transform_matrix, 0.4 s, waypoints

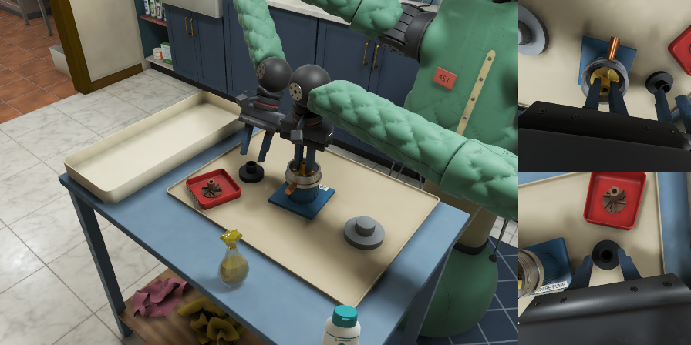R 666 -248 72, 44 12 -89, 26 -97 0, 46. L 632 -94 104, 0 0 -100, 30 -95 0, 16. Camera 1229 475 715, -50 -62 -61, -77 63 -1
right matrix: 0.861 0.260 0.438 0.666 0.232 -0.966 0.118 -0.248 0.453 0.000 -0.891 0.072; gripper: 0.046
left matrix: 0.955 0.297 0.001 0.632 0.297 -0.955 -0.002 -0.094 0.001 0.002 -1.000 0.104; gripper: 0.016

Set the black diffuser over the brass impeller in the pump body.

right matrix: 0.861 0.260 0.437 0.666 0.231 -0.966 0.118 -0.248 0.453 -0.001 -0.892 0.073
left matrix: 0.955 0.297 0.001 0.632 0.297 -0.955 0.000 -0.094 0.001 0.000 -1.000 0.080; gripper: 0.000
